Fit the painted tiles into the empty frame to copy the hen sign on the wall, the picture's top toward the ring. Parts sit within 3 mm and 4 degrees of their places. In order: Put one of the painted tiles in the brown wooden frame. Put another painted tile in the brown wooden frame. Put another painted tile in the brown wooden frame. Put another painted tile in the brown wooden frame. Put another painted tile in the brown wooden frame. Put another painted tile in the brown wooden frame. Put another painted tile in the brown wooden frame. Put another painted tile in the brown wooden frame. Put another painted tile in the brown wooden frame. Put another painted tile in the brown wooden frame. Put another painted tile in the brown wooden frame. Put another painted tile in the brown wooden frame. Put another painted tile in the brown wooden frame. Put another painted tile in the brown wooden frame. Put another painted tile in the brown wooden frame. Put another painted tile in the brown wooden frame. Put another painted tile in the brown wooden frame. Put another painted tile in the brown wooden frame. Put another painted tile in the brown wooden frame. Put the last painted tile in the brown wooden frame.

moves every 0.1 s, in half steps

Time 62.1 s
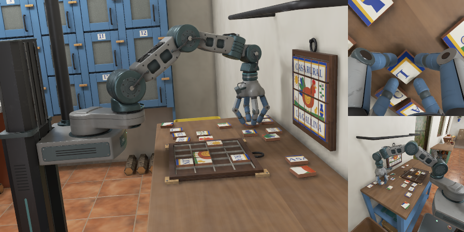C513 R570598618500600500491500600047t500467657i532500657m500533657r467500657e507512589

hold
hold
R500500500
Rt500506500i494500500m500494500r506500500
Rt500512500i488500500m500488500r512500500
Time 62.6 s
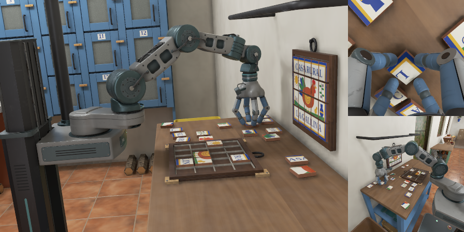C513 R570598618500600500491500600044t500468657i531500657m500532657r468500657e507512589

Rt500506500i495500500m500494500r506500500
Rt500504498i492500497m500493497r507500497
Rt500508496i486500494m500487494r513500494
Rt500512494i480500491m500481491r519500491
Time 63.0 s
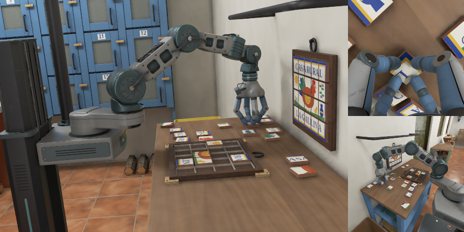C513 R570598618500600500491500600030t500475657i525500657m500524657r476500657e507512589

Rt500512495m500481492r519500492
R500500500
R500498500
R500494500
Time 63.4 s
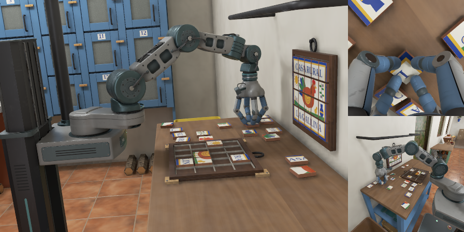C513 R570598618500600500491500600030t500475657i525500657m500524657r476500657e507512589

R498490499
R491482491500504500500
R481476482500512500500
R463474466500522500500e466468466
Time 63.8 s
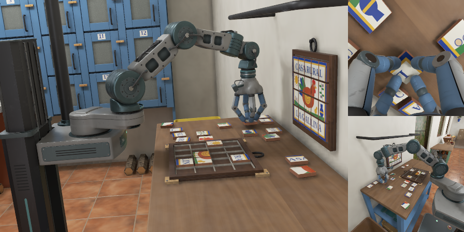C513 R567594615500600500497500600030t500475657i525500657m500524657r476500657e505509587

R442474451500532500500e449456451
R423480432500546500500e434448438
R409486420502558501500
R403494416500566503500
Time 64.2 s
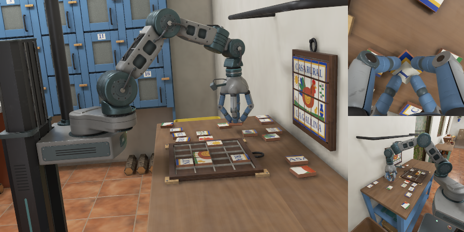C513 R550590601501600500533499594030t500476657i525500657m500524657r476500657e491499575

R401498415500570503500
R400500413500574503500
R401498412500574503500
R401498412500574503500
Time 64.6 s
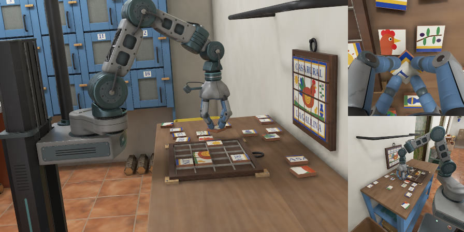C513 R529590582501600500577499564030t500476657i525500657m500524657r476500657e473489561

R401500415499572502500
R401502415499568502500
R405504417500562503500
R418504426500552503500
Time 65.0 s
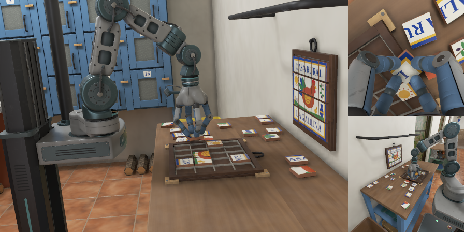C513 R508591564501600500598499520030t500476657i525500657m500524657r476500657e454483550

R434504441500540503500
R455504460499528502500
R470504476499516502500
R487502491
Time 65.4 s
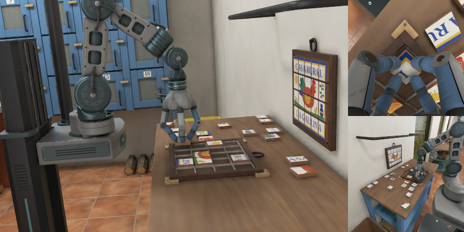C513 R499591557500600500600500502030t500476657i525500657m500524657r476500657e444482546

R497500498500502503500
hold
R500500500500500500500
hold
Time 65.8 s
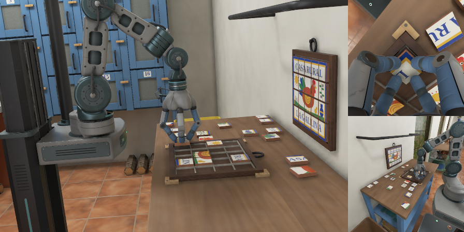C513 R499592557500600500600500502030t500476657i525500657m500524657r476500657e444482546

hold
hold
R501504498
R501508498
R501510498
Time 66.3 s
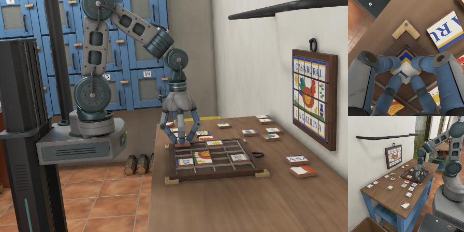C513 R500593556500600500600500502030t500476657i525500657m500524657r476500657e445482546

R500510500
R500510500
R500510500
R500510500
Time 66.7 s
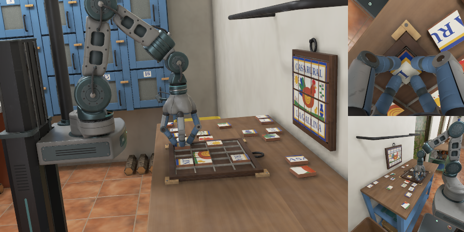C513 R499595556500600500600500502030t500476657i525500657m500524657r476500657e446482546

R500510500
hold
R500500500
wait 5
R500498500i481500491m500482491r518500491
Rt500507497i487500494m500488494r512500494
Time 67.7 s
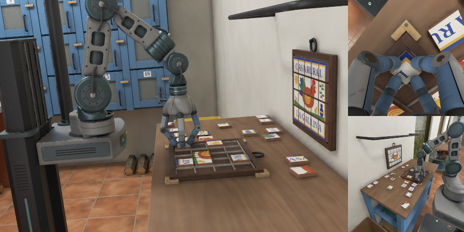C513 R500595556500600500600500502030t500476657i525500657m500524657r476500657e447482546

R500498500t500499499i499500498m500499498r501500498
R500496500t500493501i507500500m500507500r492500500
R500494503t500492501i508500500m500509500r491500500
R500490510t500493501i508500501r492500501
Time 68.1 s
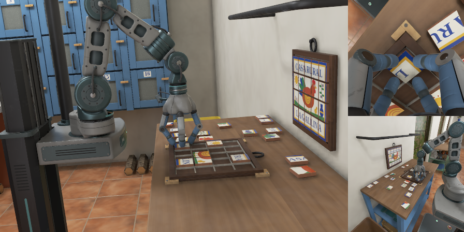C513 R499594557500600500600500502043t500469657i530500657m500530657r469500657e446482546

R499486529i504500501
R496484554t500499500i501500500m500501500
R492484583500502500500
R492484605
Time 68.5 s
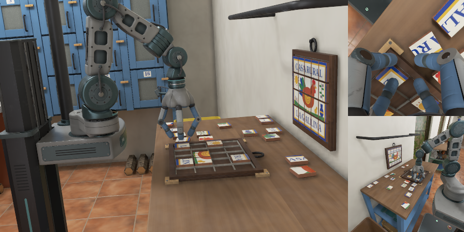C513 R499591570500600500600500501047t500467657i532500657m500533657r467500657e445481549

R490490621
R490496631
R489500635
R488504629
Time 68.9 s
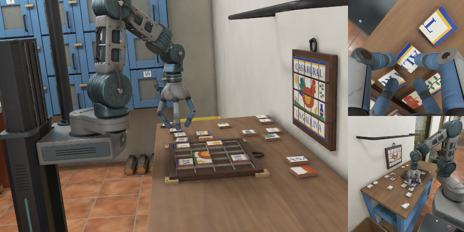C513 R496590598500600499600500501047t500467657i532500657m500533657r467500657e453482558

R490512613
R492522593
R493528564
R496528539
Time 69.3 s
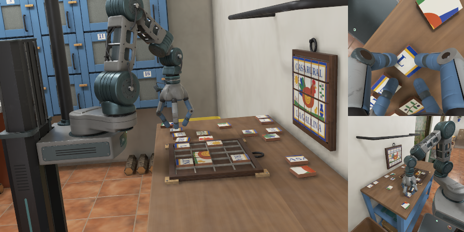C513 R495595616500600499600500501047t500467657i532500657m500533657r467500657e461483571

R498522516
R499516504
R501508498
hold
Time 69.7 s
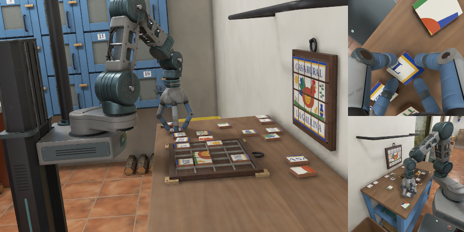C513 R495598617500600500600500501047t500467657i532500657m500533657r467500657e463484574

hold
hold
Rt500506500i495500500m500495500r505500500
Rt500512500i489500500m500489500r511500500
Ri489500500m500489500r511500500
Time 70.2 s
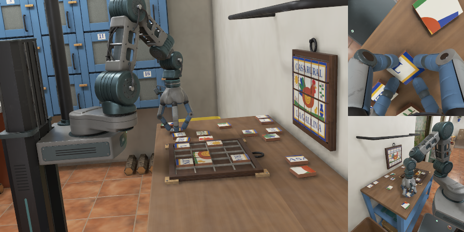C513 R495598617500600500600500501037t500472658i528500657m500529657r471500657e463484574

Rt500503498i495500498m500495498r505500498
Rt500507496i488500495m500488495r512500495
Rt500512494i482500491m500482491r518500491
Rm500481492r519500492
R500500500
R500498500
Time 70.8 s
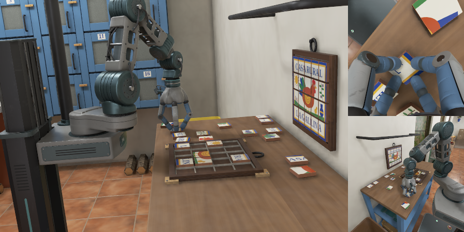C513 R495598617500600500600500501030t500476657i524500657m500525657r476500657e463484574

R500494500
R501490498500502500500
R504482488500504500500
R510478475500508500500
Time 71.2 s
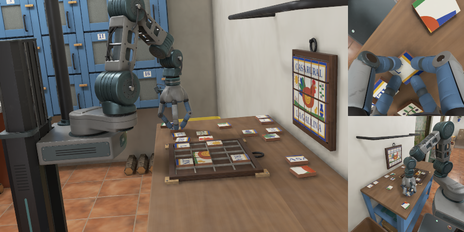C513 R495595616500600500600500500030t500476657i524500657m500525657r476500658e462484572

R519476452500514500500
R530476428500520500500
R540480403500528500500
R546488388500536500500
